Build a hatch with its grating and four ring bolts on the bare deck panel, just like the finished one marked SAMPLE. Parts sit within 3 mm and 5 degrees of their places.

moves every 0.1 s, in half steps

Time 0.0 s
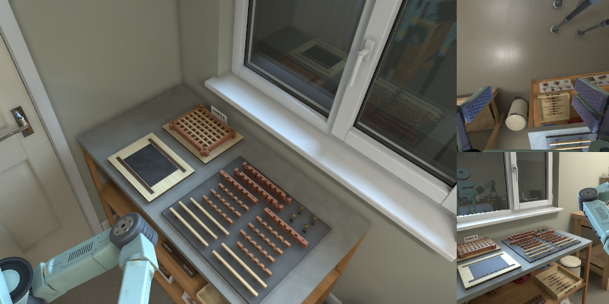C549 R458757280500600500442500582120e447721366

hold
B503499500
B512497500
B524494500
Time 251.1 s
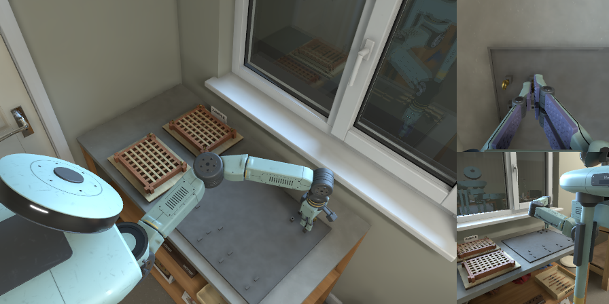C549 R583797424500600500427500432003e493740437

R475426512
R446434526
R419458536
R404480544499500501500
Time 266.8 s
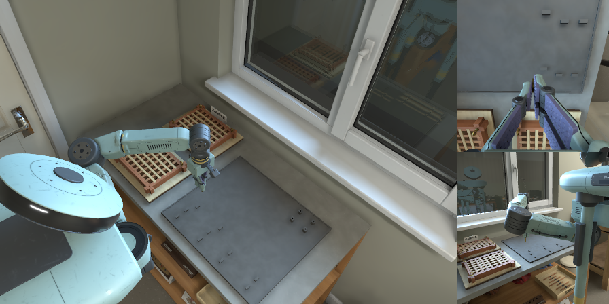C549 R483784456501600500427501432003e396733444

R388500526
R388500526
R390500523
R389502524
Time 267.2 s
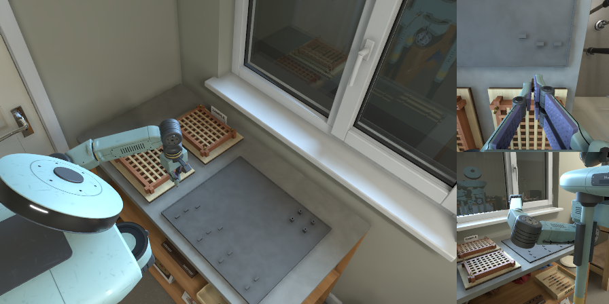C549 R462784461501600500427501432003e378739433

R390504526e436498428
R392510524e441486422
R400514521e451496432
R427522516
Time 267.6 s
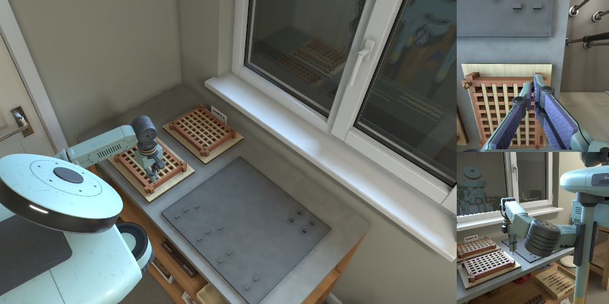C549 R438786466501600500427500432003e365739418

R456528511
R482522505
R494512500
R500504500
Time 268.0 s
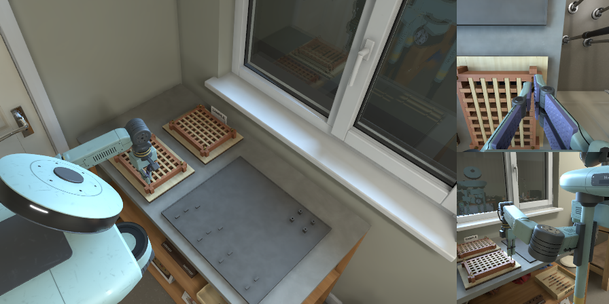C549 R434790467500600500427500432003e362742414

hold
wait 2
R500502500
R500506500
R500508500
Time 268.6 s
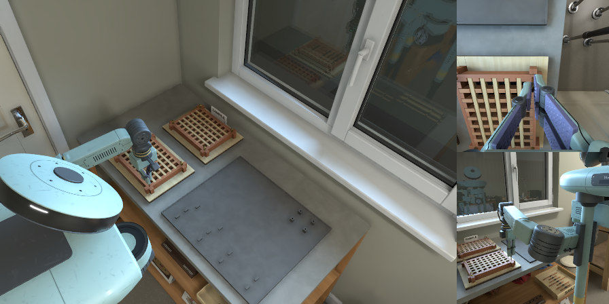C549 R434791467500600500427500432003e362742415

R500508500
R500508500
R500510500
R500510500
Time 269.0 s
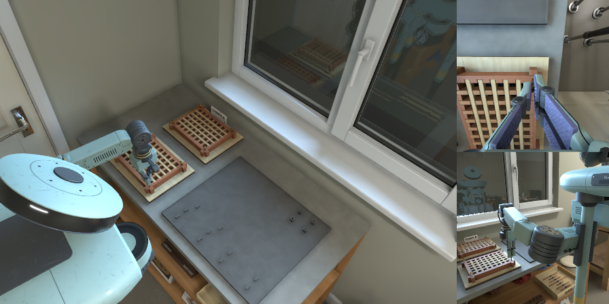C549 R434792467500600500427500432003e362743415

R500510500
R500508500
R500508500
R500510500
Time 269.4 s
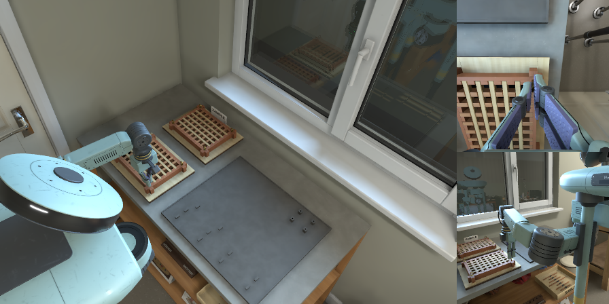C549 R434794467500600500427500432003e361744415

R500510500
R500508500
R500508500
R500510500
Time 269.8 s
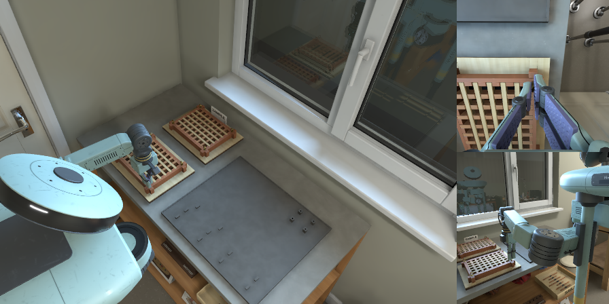C549 R434796467500600500427500432003e361745415

R500510500
R500510500
R500508500
hold
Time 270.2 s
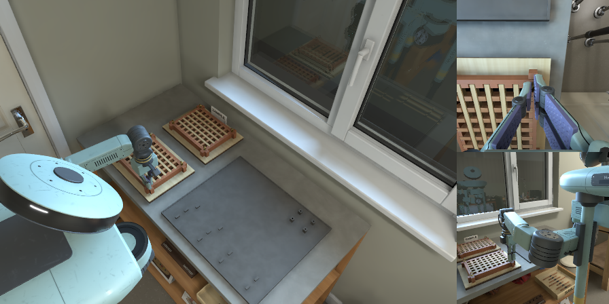C549 R434798467500600500427500432003e361746415

hold
R500502500500500500510
R500502500500500500508
hold
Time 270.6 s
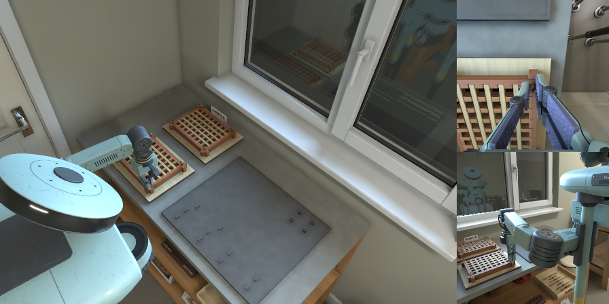C549 R434798467500600500427500432009e361746415

hold
R500492500
R500480500
R501458499
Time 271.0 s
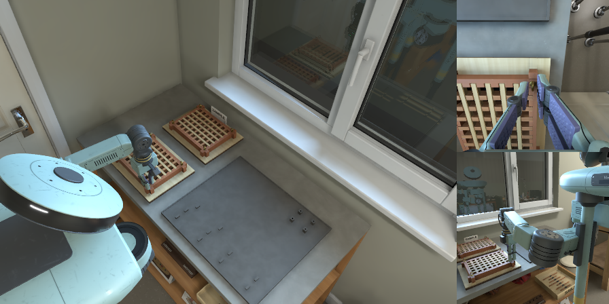C549 R434797467500600500427500432014e361745414

R501436499
R504418496500500500540
R510410490500500500540
R522410477500500500540
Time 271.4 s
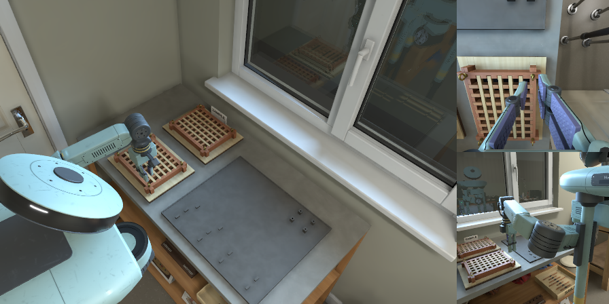C549 R435783467500600500427500432018e363738414

R537418461500500500539
R548442449
R555464442
R548484449
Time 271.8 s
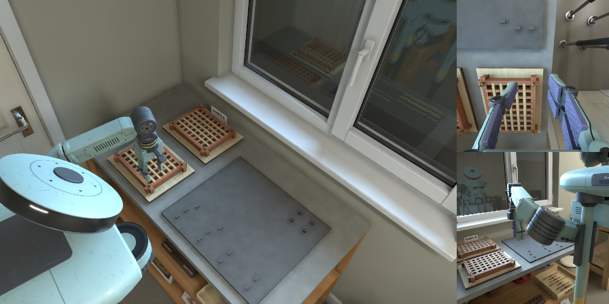C549 R444767456500600501427501432056e367729415

R536494462e513478504
R521498478
R510500490
hold
